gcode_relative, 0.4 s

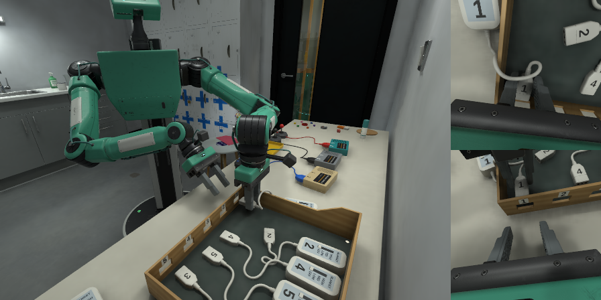R 627 258 44, 49 51 -71, 71 -70 -1, 44. L 706 336 35, 1 0 -100, 72 -70 0, 25. Camera 1184 189 407, -91 14 -40, 17 98 -3

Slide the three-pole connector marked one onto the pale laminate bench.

T1 G91 G1 X3.5 Y2.8 Z-0.9
T2 G91 G1 X-2.0 Y-3.8 Z-1.5 A0.0 B0.1 C1.5 S0.0
